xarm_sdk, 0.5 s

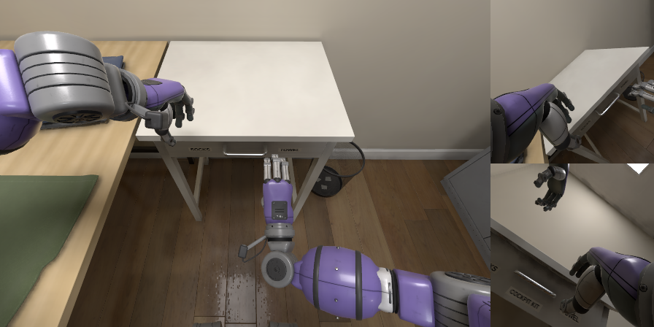R 476 -60 731, 92 0 -39, 39 0 92, 54, tips 15 14 124, 21 80 125, 4 85 125, -12 80 122. L 479 129 891, 7 -2 -100, -96 26 -7, 40, tips 11 -18 124, 21 -84 125, 4 -62 126, -13 -78 121. Base. Head 0 56. Camera 180 0 1216, 56 0 -83, 0 -100 0
right.set_servo_cartesian([476.2, -60.1, 731.3, 113.1, -0.2, 90.0])
right.set_gripper_position(475)
right.move_thumb(15.1, 13.9, 124.4)
right.move_index(21.0, 80.0, 125.2)
right.move_middle(4.1, 84.9, 124.8)
right.move_ring(-12.5, 80.0, 121.7)
left.set_servo_cartesian([479.4, 129.4, 891.3, -175.9, 0.1, -105.3])
left.set_gripper_position(357)
left.move_thumb(10.6, -17.7, 123.8)
left.move_index(20.6, -84.2, 125.4)
left.move_middle(4.3, -61.9, 125.5)
left.move_ring(-12.8, -78.0, 121.3)
base.move(0.0, 0.0, 0.0)
head.move(0.0, 56.1)

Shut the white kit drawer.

right.set_servo_cartesian([469.5, -66.4, 733.6, 112.9, -0.1, 89.9])
right.set_gripper_position(450)
right.move_thumb(15.2, 14.0, 124.4)
right.move_index(21.0, 79.5, 125.1)
right.move_middle(4.1, 79.8, 125.5)
right.move_ring(-12.5, 79.8, 121.7)
left.set_servo_cartesian([479.5, 129.5, 891.3, -175.9, 0.2, -105.3])
left.move_thumb(10.6, -17.8, 123.8)
left.move_index(20.7, -83.5, 125.4)
left.move_ring(-12.8, -78.1, 121.4)
base.move(-0.1, 0.0, 0.0)
head.move(-0.1, 56.2)
